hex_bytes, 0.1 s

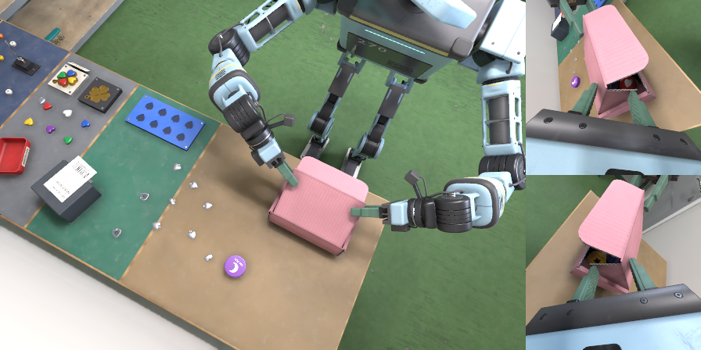R 113 872 369, 61 62 -49, 10 -68 -73, 55. L 289 869 278, -75 63 21, 66 67 33, 55. Base. Camera 1003, 4 92 39, 100 -5 0

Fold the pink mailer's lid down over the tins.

7F77F67E58807C07707767F98067EA78B7AD89577A800800800
